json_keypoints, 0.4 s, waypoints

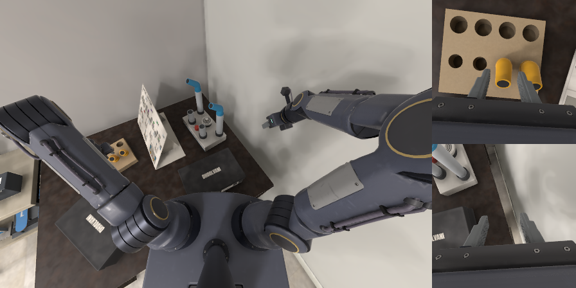R 451 -246 337, 41 13 -91, 30 -95 0, 53. L 401 608 126, 31 28 -91, 67 -74 0, 45. Base. Head 0 59. Camera 40 1 847, 52 0 -86, 0 -100 0
{"right": {"points": [402.4, -261.4, 445.5, 440.0, -211.4, 336.9, 462.0, -280.6, 336.9]}, "left": {"points": [363.6, 574.4, 235.1, 422.9, 583.8, 126.3, 379.2, 632.3, 126.2]}, "base": [0.0, 0.0, 0.000], "head": [0.001, 1.027]}

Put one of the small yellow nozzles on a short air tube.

{"right": {"points": [402.7, -261.1, 445.5, 440.3, -211.1, 336.8, 462.3, -280.4, 336.8]}, "left": {"points": [383.7, 591.6, 162.4, 442.7, 601.0, 53.3, 399.2, 649.7, 53.6]}, "base": [0.2, 0.0, 0.000]}
